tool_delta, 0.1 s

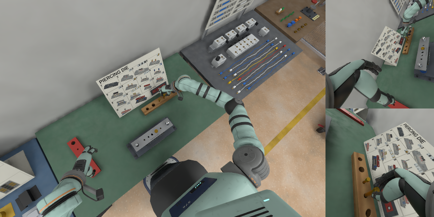R 85 907 447, -1 100 0, -97 -1 23, 10, tips 13 28 105, 20 50 105, 5 51 105. L -209 614 16, 0 100 0, 12 0 -99, 67, tips 13 0 104, 20 -79 105, 5 -79 105. Base. Camera 1844, 8 93 36, 100 -8 0

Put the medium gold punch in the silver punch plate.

R515501463500500504490t501509497i499495498m500495498 L500500500500500500501t500501500i500499500m500500500 B500500500
